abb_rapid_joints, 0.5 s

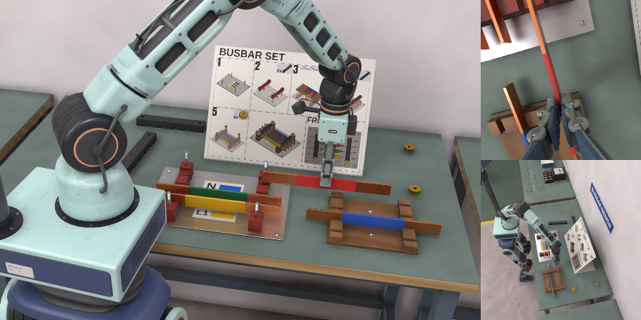R joints 51 44 9 93 -9 43 47, 415 -380 83, 0 -1 -100, 100 9 0, 4. Torso joints 429. Base. Camera -726 -442 860, 81 19 -55, 25 -97 3
MoveAbsJ [50.6,43.6,8.6,93.1,-9.3,43.4,47.0], vmax, fine, tool0;
g_MoveTo 4.3;
Set_torso [429.2];
Set_base [0.0,0.0,0.0];

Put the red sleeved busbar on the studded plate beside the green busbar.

MoveAbsJ [40.1,32.0,7.8,116.0,-8.1,32.6,57.9], vmax, fine, tool0;
g_MoveTo 0.0;
Set_base [-0.2,0.1,0.0];
